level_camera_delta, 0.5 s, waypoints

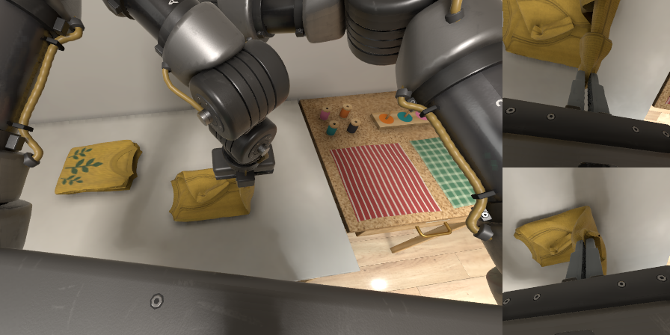R -36 431 389, 2 99 -11, 99 0 13, 3. L -17 432 250, -2 98 19, 99 0 14, 7. Base. Head 6 57. Camera 608, 0 84 54, 100 0 0

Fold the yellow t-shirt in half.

R499500500501499500497 L500500500500500500501 B500500500
